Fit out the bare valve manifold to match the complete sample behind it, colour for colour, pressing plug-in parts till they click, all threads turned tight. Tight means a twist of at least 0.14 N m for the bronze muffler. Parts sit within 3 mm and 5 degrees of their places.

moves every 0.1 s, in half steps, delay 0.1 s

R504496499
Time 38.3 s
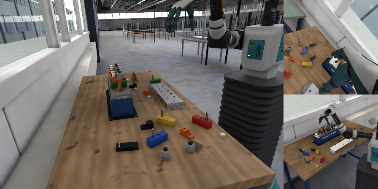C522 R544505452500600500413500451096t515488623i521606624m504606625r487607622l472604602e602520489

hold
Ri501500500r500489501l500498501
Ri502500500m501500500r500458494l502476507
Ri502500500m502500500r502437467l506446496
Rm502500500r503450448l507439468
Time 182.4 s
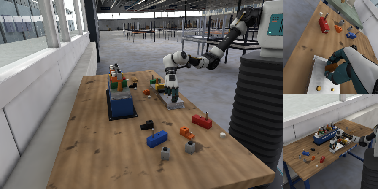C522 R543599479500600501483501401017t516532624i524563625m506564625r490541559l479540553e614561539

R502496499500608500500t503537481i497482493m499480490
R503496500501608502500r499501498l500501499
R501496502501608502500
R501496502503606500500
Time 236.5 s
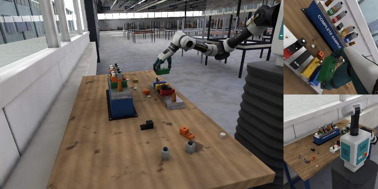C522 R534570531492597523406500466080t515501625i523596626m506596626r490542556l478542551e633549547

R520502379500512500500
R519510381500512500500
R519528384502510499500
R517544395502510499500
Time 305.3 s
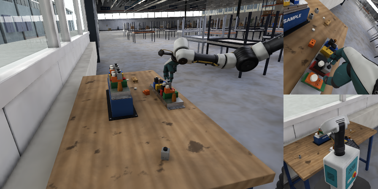C522 R538575499498600501475499597042t515518624i524575626m506575625r490540561l478540555e625543461

R504498388499474498500r500500502l500501503
R505508385500474500500r500500502l500500501
R505514385500474500500r500500502l500500501
R504518388499474498500r500500502
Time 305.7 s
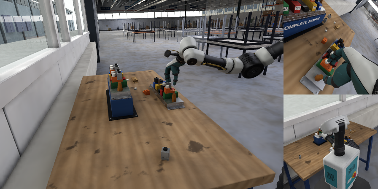C522 R539574478498600500459499591041t515519624i524575626m506575625r490540564l478539559e628550454

R504520390499476498500
R503524389499476498500
R504526388500476500500
R504526390500474500500
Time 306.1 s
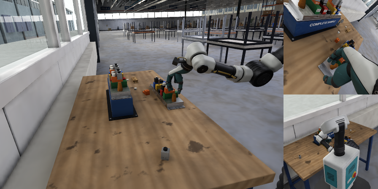C522 R539579456499600500444500583041t515519624i524575626m506575625r490540566l478539560e630556441

R504528390500474500500
R503530393500476500500
R505530399500478500500
R504528410500480500500
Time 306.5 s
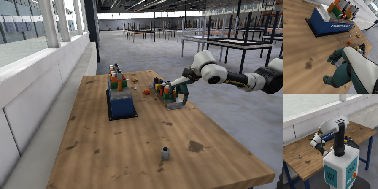C522 R539585434499600500430500572041t515519624i524575626m506575625r490540566l478539560e633560427

R503522430499484498500
R503514450500488500500
R503506473
hold
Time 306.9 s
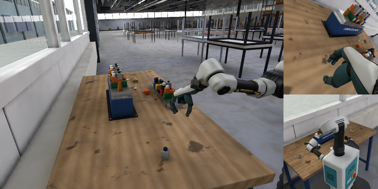C522 R539590419500600500422500563041t515519624i524575626m506575625r490540566l478539560e636560418

hold
hold
B501498504
B504492516
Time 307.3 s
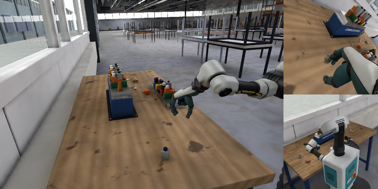C522 R539590418500600500422500562041t515519624i524575626m506575625r490540566l478539560e636560417

B509483533
B514476549
B517470561
B519467568
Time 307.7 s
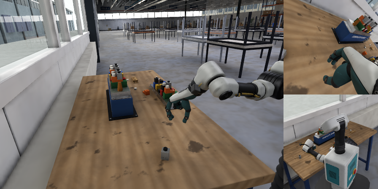C522 R531590405500600500415500553041t515519624i524575626m506575625r490540566l478539560e628560416

B519467567
B518469563
B515474553
B511481539
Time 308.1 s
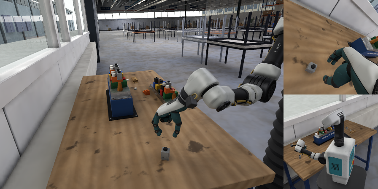C522 R517591382500600500407500537041t515519624i524575626m506575625r490540566l478539560e612560410

B506490521
hold
hold
hold
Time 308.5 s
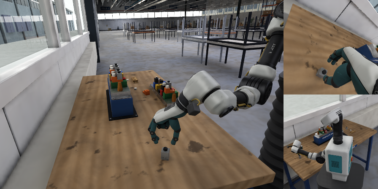C522 R515590374500600500405500531041t515519624i524575626m506575625r490540566l478539560e607561406

hold
hold
hold
hold
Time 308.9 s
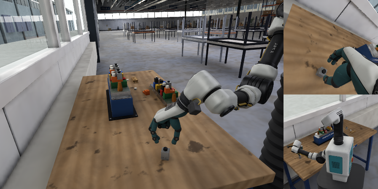C522 R515591374500600500405500531041t515519624i524575626m506575625r490540566l478539560e606560406

hold
hold
hold
R503498500
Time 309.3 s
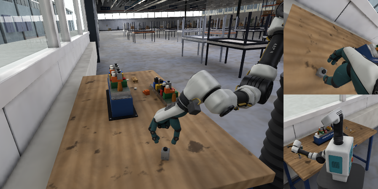C522 R515590374500600500405500532041t515519624i524575626m506575625r490540566l478539560e607560406

R504510502
R505520504500498500500
R506516501
R503504500
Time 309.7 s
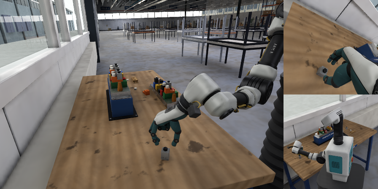C522 R516593374500600500405500531041t515519624i524575626m506575625r490540566l478539560e607561407

hold
hold
R504514499
R504530499500502500500
R504540499
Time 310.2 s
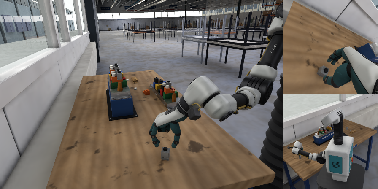C522 R516596374500600500405500531041t515519624i524575626m506575625r490540566l478539560e607561407

R502530499
R502518499
hold
R504498499
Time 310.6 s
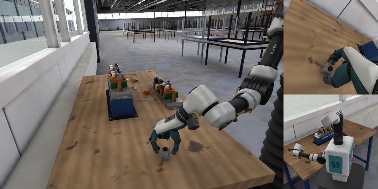C522 R516602374500600500405500532041t515519624i524575626m506575625r490540566l478539560e608562408

hold
hold
Rt500512500i500487500m500488500
hold
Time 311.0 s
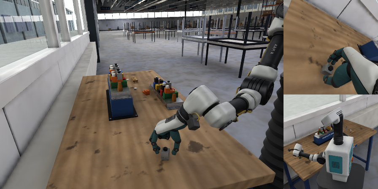C522 R516602374500600500405500531041t515519624i524575626m506575625r490540566l478539560e608562408

Rt500512500i499487500m500487500
Rt500501499i499497499m500499499
R503496500t502514496i498492497m499494497r500500499l501500499
Rt503528490i498487495m499489494r500500497l501500497
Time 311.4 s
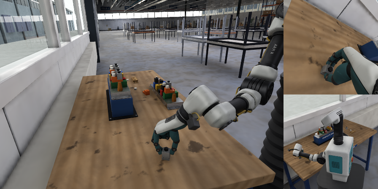C522 R516602374500600500405500531024t515526625i524564627m507565626r490540566l478539560e608562408

Rt504537485i497482493m499484493
Rt504535485r500500497l501500497
Ri497481493m499484493r500500497l501501497
R503494500
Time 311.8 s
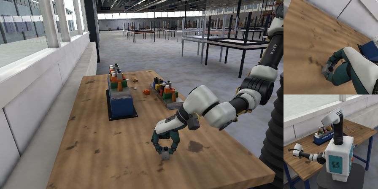C522 R516602374500600500405500531021t514528624i523564626m506564625r490540562l479539556e608562408

R502482499500498500500m500483493r500500497l500500498
R502464496500492500500i498480493r500501497l500500498
R502446486500480503500
R503434478501462502500
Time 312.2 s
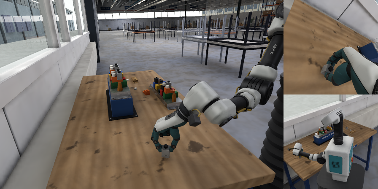C522 R516598374500600500404500528021t515529624i523564626m507565625r490540558l479540553e608562408

R503430470500448500500m498483492r499501498l500501499
R501430467500440500500
R499432466500436500500
R500436463500434500500r500502499l500501499
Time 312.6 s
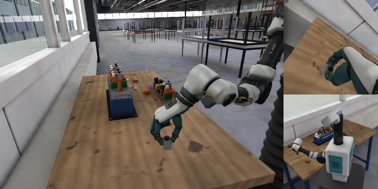C522 R516585368500600500400500493021t514529624i524564626m506565625r490541557l478541552e607561408

R500438463499434498500
R503440463499436498500
R502442466498438501500
R503446468498442501500
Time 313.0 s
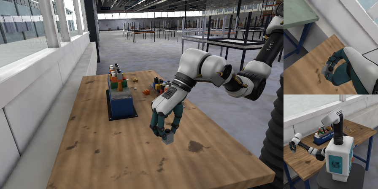C522 R515573360500600500413500450021t514529624i523564626m506565625r490543556l478541551e600557409

R501454474500450500500
R502466479500462500500
R501480487500476500500
R502488493
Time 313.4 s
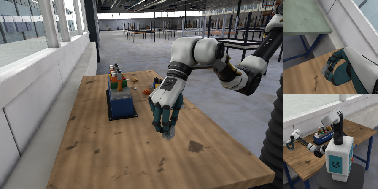C522 R515566355500600500433500425021t514529624i523564626m506565625r490543556l478541551e594551408

R504494499
hold
hold
hold
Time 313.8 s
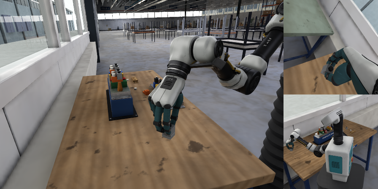C522 R515565355500600500435500424021t514529624i523564626m506565625r490543556l478541551e593550408

B499499500
B497497501
B495495503
B492494504
B490492504
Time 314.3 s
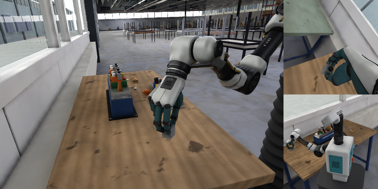C522 R515565356500600500436500424021t514529624i523564626m506565625r490543556l478541551e593550409

B488490505
B486488506
B483486507
B481485508
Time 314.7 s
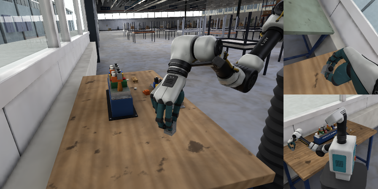C522 R517565360500600500437500423021t514529624i523564626m506565625r490543556l478541551e594550414

B480483509
B478481510
B476480511
B474478512
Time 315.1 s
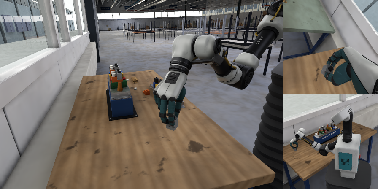C522 R520565367500600500439500421021t514529624i523564626m506565625r490543556l478541551e595550423

B472476512
B470475513
B469474514
Rt503534486 B468472514
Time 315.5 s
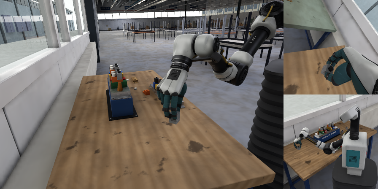C522 R523565376500600500442500419021t514529624i523564626m506565625r490543556l478541551e597550435

B467471515
B465470516
B463469516
B462468516
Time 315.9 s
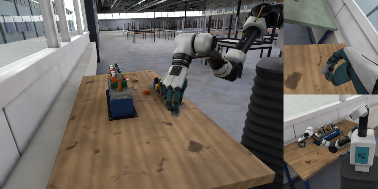C522 R527565387500600500445500416021t514528624i523564626m506565625r490543556l478541551e598550450

B462468517
B461466518
B460466518
B459465518
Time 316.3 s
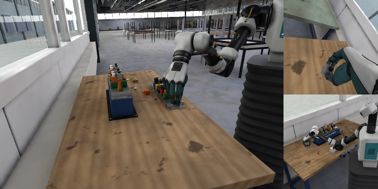C522 R531565401500600500449500414021t514528624i523564626m506565625r490543556l478541551e598550467

B458465518
B459465518
B458464519
B458464519
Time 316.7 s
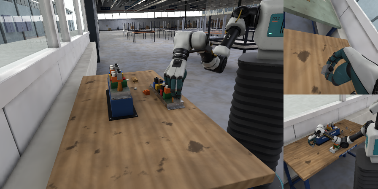C522 R534565416500600500454500411021t514528624i523564626m506565625r490543556l478541551e598550485

B458464519
B457463519
B458464519
B458464519
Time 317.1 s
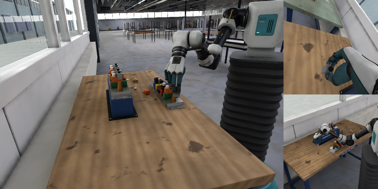C522 R536565429500600500459500409021t514528624i523564626m506565625r490543556l478541551e596550504

B458464519
B459465518
B460466517
B460466517
